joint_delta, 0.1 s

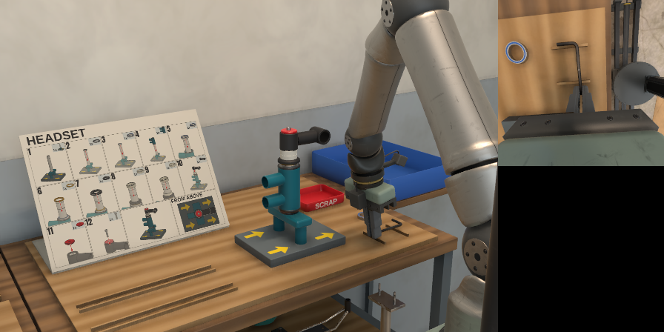R joints 7 31 -13 114 -6 32 -103, 484 -180 41, 0 -18 -98, -100 0 0, 4. Torso joints 474. Camera -395 664 581, 82 -49 -30, -52 -85 -3

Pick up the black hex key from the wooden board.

R475449478493501562492496 T501
